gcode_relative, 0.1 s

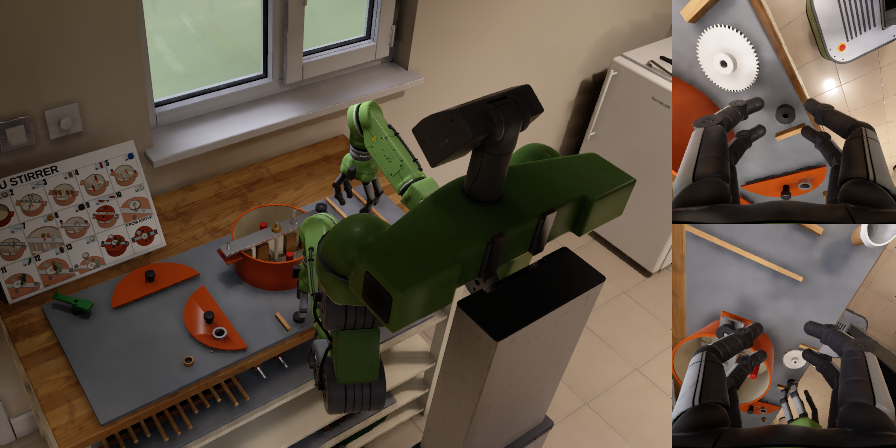R 564 -189 203, 0 0 -100, -92 -39 0, 44, tips 18 -30 147, 18 30 146, -18 30 147, -18 -30 147. L 427 43 70, 8 3 -100, -86 50 -6, 43, tips 19 29 146, 18 -30 147, -18 -30 147, -18 30 146. Base. Camera -540 739 1367, 59 -47 -65, -57 -82 7

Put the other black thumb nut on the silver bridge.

T1 G91 G1 X0.0 Y0.0 Z0.0 A0.0 B0.0 C0.0 S44.2
T2 G91 G1 X-0.4 Y0.4 Z-2.3 A0.0 B0.8 C0.0 S43.7
